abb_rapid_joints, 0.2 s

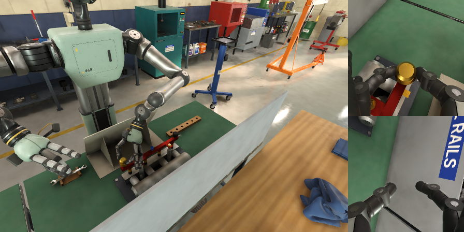R joints 99 84 -94 121 -45 -2 100, 579 -314 352, 63 39 -67, 61 29 74, 29, tips 0 -24 145, 23 102 130, 0 23 147, -23 102 130. L joints 58 30 -78 109 -39 -26 164, 514 -105 180, 31 -68 -66, -91 -41 -1, 23, tips 0 21 144, 23 -85 143, 0 -20 146, -23 -77 145. Torso joints 871. Base. Camera 1022 -284 833, -58 54 -61, 65 76 5
T_ROB_R: MoveAbsJ [98.8,84.2,-94.4,121.1,-45.4,-2.0,99.7], vmax, fine, tool0;
T_ROB_R: g_MoveTo 29.0;
T_ROB_R: Set_thumb [0.0,-24.1,144.9];
T_ROB_R: Set_index [23.0,102.3,129.5];
T_ROB_R: Set_middle [0.0,22.6,146.7];
T_ROB_R: Set_ring [-23.0,102.1,129.5];
T_ROB_L: MoveAbsJ [57.8,30.4,-78.3,108.6,-38.9,-25.8,163.6], vmax, fine, tool0;
T_ROB_L: g_MoveTo 23.4;
T_ROB_L: Set_thumb [0.0,21.5,144.5];
T_ROB_L: Set_index [23.0,-84.8,142.5];
T_ROB_L: Set_middle [0.0,-19.6,146.1];
T_ROB_L: Set_ring [-23.0,-77.4,144.8];
Set_torso [871.3];
Set_base [0.0,0.0,0.0];

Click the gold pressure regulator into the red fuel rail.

T_ROB_R: Set_thumb [0.0,-24.0,145.0];
T_ROB_R: Set_index [23.0,102.2,129.6];
T_ROB_R: Set_middle [0.0,22.0,146.7];
T_ROB_R: Set_ring [-23.0,102.4,129.3];
T_ROB_L: MoveAbsJ [57.6,30.4,-78.4,108.5,-38.7,-25.8,163.3], vmax, fine, tool0;
T_ROB_L: g_MoveTo 8.2;
T_ROB_L: Set_thumb [0.0,3.4,137.5];
T_ROB_L: Set_index [23.0,-84.8,142.6];
T_ROB_L: Set_middle [0.0,8.4,134.0];
T_ROB_L: Set_ring [-23.0,-77.5,144.8];
